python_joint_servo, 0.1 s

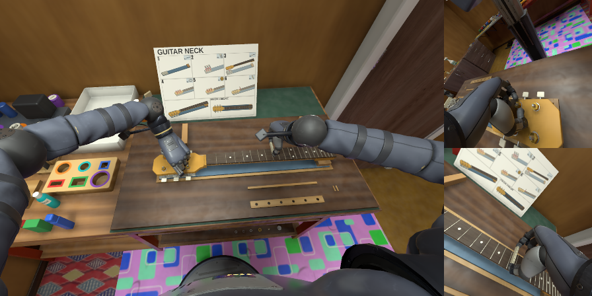R joints 49 63 -69 126 32 -73 71, 478 -243 970, 0 1 -100, 100 -8 0, 25, tips 15 18 125, 14 71 125, 6 45 62, -10 43 56, -22 42 51. L joints 75 23 -101 68 120 -82 -113, 477 92 905, -2 -1 -100, 88 47 -2, 11, tips 20 -28 107, 18 -64 108, 6 -43 67, -9 -40 59, -22 -41 53. Torso joints 789. Base. Head -9 54. Camera 123 -12 1492, 58 -9 -81, -16 -99 0
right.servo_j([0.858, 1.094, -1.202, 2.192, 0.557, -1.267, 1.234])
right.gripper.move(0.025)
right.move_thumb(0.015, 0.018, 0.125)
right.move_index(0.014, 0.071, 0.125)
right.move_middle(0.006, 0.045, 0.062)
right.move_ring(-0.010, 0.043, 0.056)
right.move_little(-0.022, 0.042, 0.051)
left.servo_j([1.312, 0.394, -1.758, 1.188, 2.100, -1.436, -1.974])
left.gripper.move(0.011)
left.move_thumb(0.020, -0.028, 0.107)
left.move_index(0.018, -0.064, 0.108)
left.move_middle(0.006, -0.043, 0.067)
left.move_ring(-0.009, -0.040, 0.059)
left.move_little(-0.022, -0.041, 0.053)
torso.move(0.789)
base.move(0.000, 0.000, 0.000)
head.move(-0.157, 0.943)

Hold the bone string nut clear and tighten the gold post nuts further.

right.gripper.move(0.010)
right.move_thumb(0.015, 0.034, 0.122)
right.move_index(0.017, 0.055, 0.121)
right.move_ring(-0.010, 0.043, 0.055)
right.move_little(-0.022, 0.042, 0.052)
left.gripper.move(0.009)
left.move_thumb(0.018, -0.030, 0.107)
left.move_index(0.018, -0.065, 0.108)
left.move_middle(0.006, -0.043, 0.073)
left.move_ring(-0.010, -0.040, 0.064)
left.move_little(-0.021, -0.039, 0.057)
